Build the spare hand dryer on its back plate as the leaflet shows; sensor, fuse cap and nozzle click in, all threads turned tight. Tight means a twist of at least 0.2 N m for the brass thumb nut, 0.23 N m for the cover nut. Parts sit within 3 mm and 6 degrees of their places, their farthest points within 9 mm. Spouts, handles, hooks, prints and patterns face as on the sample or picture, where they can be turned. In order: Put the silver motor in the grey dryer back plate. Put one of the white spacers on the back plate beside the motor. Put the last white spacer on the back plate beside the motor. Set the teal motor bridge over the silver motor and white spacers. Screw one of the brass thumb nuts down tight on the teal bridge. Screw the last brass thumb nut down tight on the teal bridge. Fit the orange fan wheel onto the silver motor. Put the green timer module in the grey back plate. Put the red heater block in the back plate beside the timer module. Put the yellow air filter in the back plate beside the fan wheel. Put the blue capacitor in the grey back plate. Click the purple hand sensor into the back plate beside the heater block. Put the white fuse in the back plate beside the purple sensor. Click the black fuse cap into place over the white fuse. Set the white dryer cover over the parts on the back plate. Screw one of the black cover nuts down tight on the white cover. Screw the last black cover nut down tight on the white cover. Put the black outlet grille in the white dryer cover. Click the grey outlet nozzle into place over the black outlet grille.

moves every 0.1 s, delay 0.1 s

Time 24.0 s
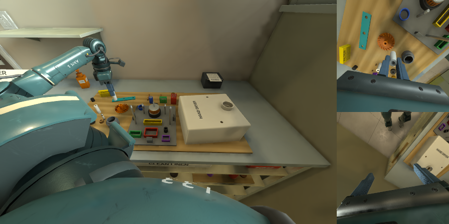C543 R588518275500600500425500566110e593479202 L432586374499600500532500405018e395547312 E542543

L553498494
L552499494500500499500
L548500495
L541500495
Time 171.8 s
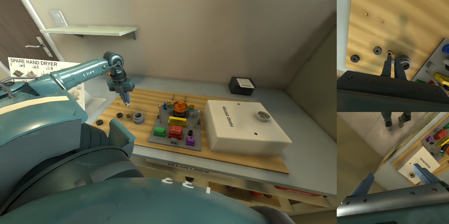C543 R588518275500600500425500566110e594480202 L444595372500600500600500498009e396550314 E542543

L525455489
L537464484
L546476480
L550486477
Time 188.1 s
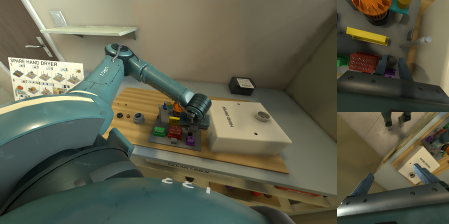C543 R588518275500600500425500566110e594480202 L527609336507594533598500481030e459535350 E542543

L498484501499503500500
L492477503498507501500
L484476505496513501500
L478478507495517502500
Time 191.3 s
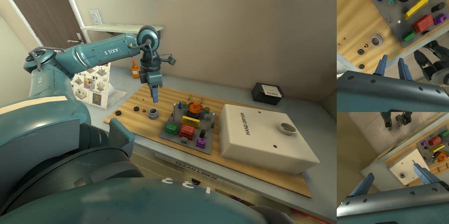C543 R588518275500600500425500566110e592480200 L485575349500600500532500405030e416536336 E542543

L500500500 B505478578
B506478580
B505479580
B505479578
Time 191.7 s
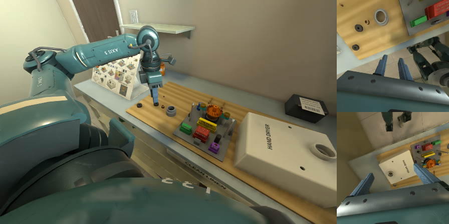C543 R588518275500600500425500566110e592480200 L485575349500600500532500405030e416536337 E542543

B504480574
B504481569
B504483562
B503485553
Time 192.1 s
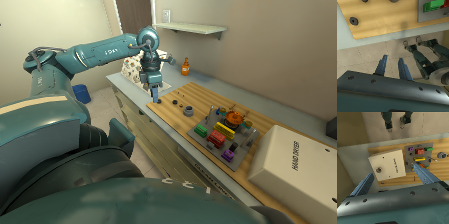C543 R588518275500600500425500566110e594480202 L485575349500600500532500405030e414536333 E542543

B502489543
L500500500 B502492532
B501494521
B500497509
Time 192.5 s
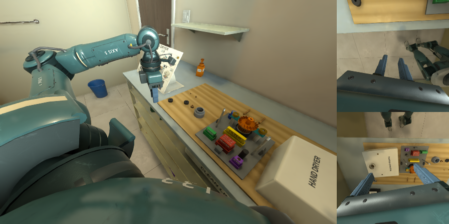C543 R588518275500600500425500566110e594480202 L485575349500600500532500405030e414536333 E542543

hold
hold
hold
hold
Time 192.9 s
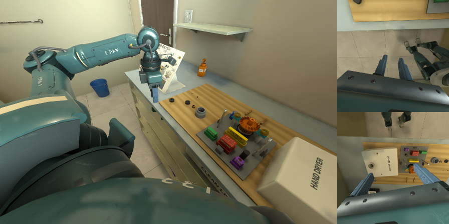C543 R588518275500600500425500566110e594480202 L485575349500600500532500405030e414536333 E542543

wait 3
E499500
E485500
E456500
E422500
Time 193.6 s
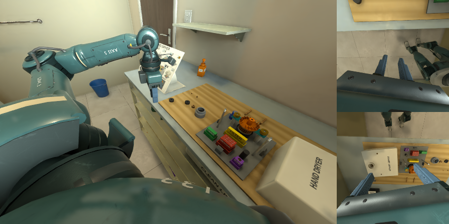C543 R587518277500600500423500564110e595480205 L482575348500600500535500406030e411536331 E540543

E394500
E381500
E386500
E409500
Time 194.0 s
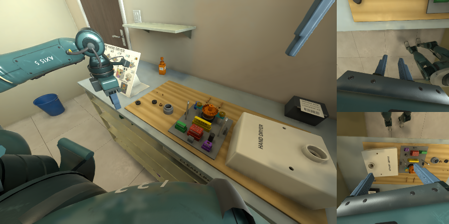C543 R560518308500600500404500527110e597480246 L435575329500600500571500429030e378536284 E516543

E444500
hold
hold
hold
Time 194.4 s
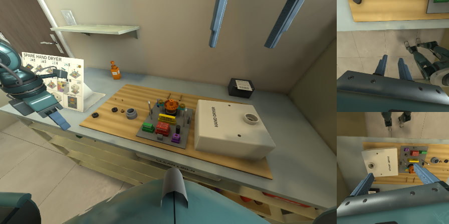C543 R539518321500600500400500502110e590480269 L412575310500600499586500449030e368536252 E501543

hold
hold
hold
R509508503500501500468
R519518506
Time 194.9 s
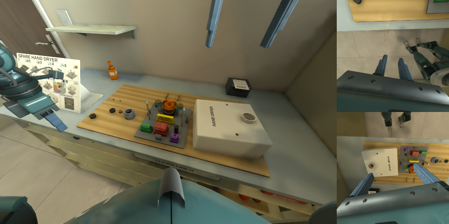C543 R539519321500600500400500502105e591480270 L412575309500600500586500449030e368536251 E501543

R529530509500502500500
R533538511500503500500e530523505
R533543511500503500500
R533544511500503500500
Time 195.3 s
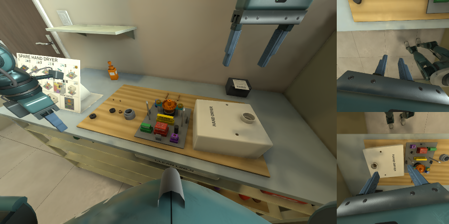C543 R552534325500600500400500505078e603489271 L412575309500600500586500449030e368536251 E501543

R533544511500503500500
R533543511500503500500e526530503
R533544511501503500500
R533544511500503500500e522531501
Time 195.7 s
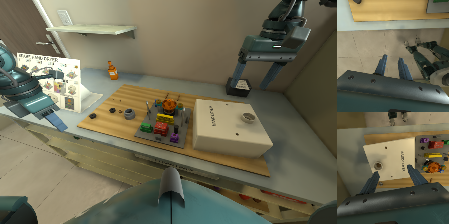C543 R566553330499600500400500510078e613501272 L412575309500600500586500449030e368536251 E501543

R532544510500503499500e519531501
R532544510e518533500
R530542510501502500500e515530499
R527538509501503500500e511524499
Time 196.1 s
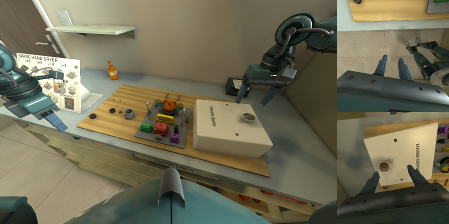C543 R579571335500600500401500513078e621514272 L412575309500600499586500449030e368536251 E501543

R520530507
R513522504500501500500
R506514502500501500500
R502509501
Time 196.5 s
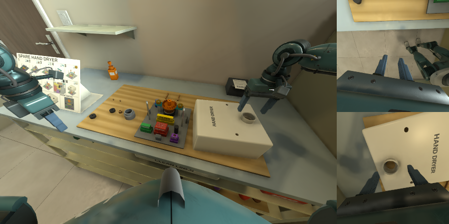C543 R586581337500600500401500515078e623519272 L412575309500600500586500450030e368536251 E501543

hold
R500501500
R500500500
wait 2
R503506499
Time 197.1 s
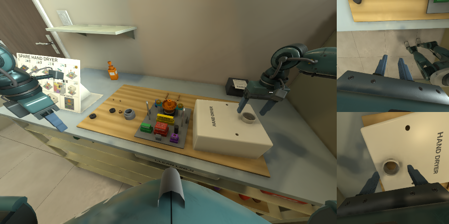C543 R586583337500600500401500516078e623520272 L412575309500600499586500449030e368536251 E501543

R505513499e504512499
R504517499
R501516499
R500513500
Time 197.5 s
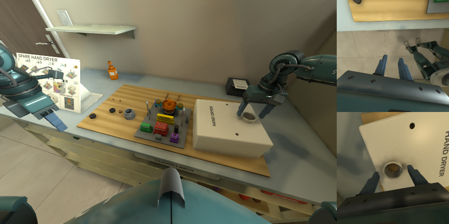C543 R587588336500600500401500516078e624523272 L412574309500600499586500449030e368536251 E501543

R500509500500500500466
R500506500
R500503500
hold
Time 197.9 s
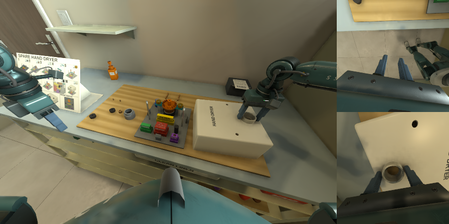C543 R587592336500600500401500516058e624525273 L412575309500600500586500449030e368536251 E501543

hold
R500488500
R500474500
R499457501
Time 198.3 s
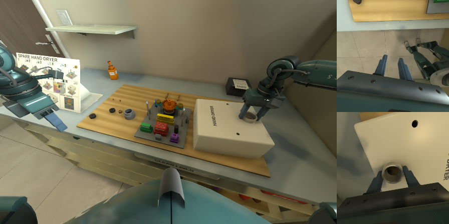C543 R587589336501600499401501516054e624524272 L412575309500600499586500449030e368536251 E501543

R498446500501501501500
R498445500501507502500e497482495
R497450500501513502500e495482498
R492456501501517501500e493482500
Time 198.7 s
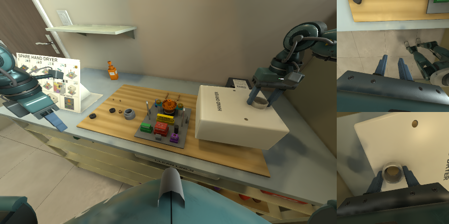C543 R587569336501600500403501522054e623519271 L412575309500600499586500449030e368536251 E501543

R484460501501518501500e490482504
R474467500500518501500e487482508
R466474501500518502500e484482510
R461482501501517502500e482483512
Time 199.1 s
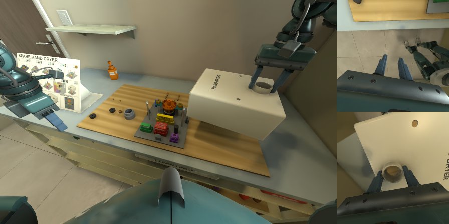C543 R577553336501600499414502551054e617509275 L412575309500600499586500449030e368536251 E501543

R458488501501518501500e481485513
R457493501501518501500e480486514
R456496501501518502500e478487514
R456498501501518502500e477487513
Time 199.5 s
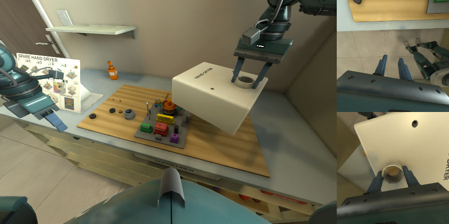C543 R559550337501600499431502572054e607502281 L412575309500600499586500449030e368536251 E501543

R456498501501518501500e475488513
R457498501501518501500e474488513
R456499501501518502500e473489512
R457499501502518501500e472489511
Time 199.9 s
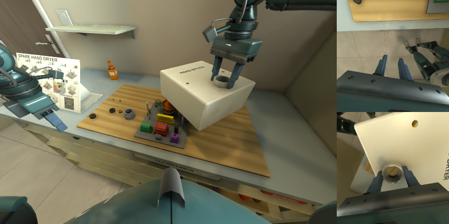C543 R541549337501600498454502589054e595497287 L412575309500600500586500449030e368536251 E501543

R457499501502517501500e469490511
R456498501502517501500e468491510
R456498501501518501500e466492509
R457498501501518501500e465493508
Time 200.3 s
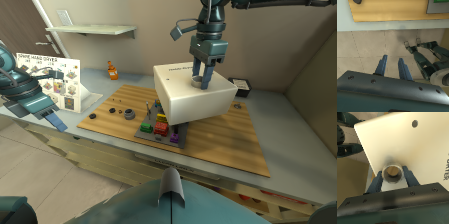C543 R522550337501600498479502598054e581493292 L412575309500600499586500449030e368536251 E501543

R457499502502518501500e464494506
R457499502502518500500e463496505
R457499501502518500500e462498504
R460500501502517501500e464499503
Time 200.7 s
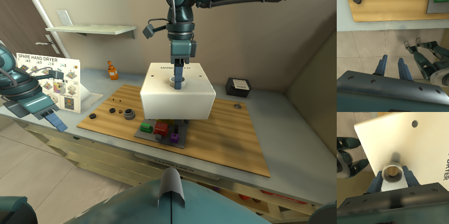C543 R504550338501600499507501600054e564492295 L412575309500600499586500449030e368536251 E501543

R464501501502515501500e468500502
R473502501502511500500e475501501
R482503500501507500500e483501500
R491504501501504500500
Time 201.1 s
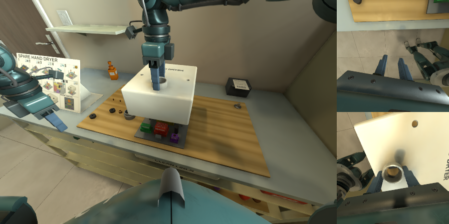C543 R492551338500600499524501597054e555493295 L412575309500600499586500449030e368536251 E501543

R497504501502502500500
hold
R500499499502500499500
R500498500
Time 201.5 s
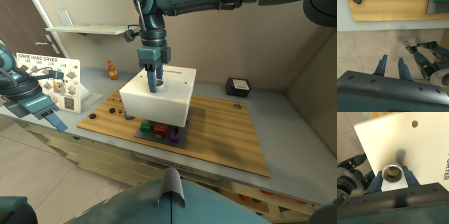C543 R491553338500600499526501596054e552494296 L412575309500600499586500449030e368536251 E501543

hold
R500498501502500500500
hold
hold
